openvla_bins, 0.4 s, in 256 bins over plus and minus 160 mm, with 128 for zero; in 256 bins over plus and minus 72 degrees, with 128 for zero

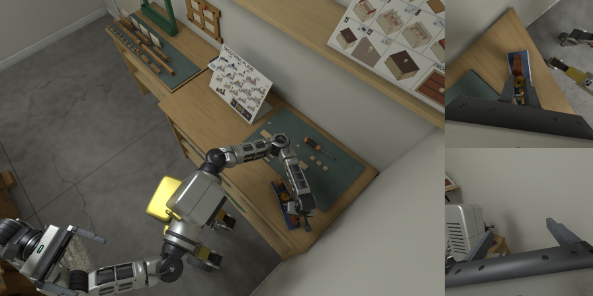R -321 280 601, 93 36 1, -31 82 -48, 110. L 340 306 1159, 7 46 88, -99 -8 12, 20. Base. Camera 1321, -7 -46 -88

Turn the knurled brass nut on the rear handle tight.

128 128 128 128 128 128 255 128 128 128 135 168 204 35 128 128 128
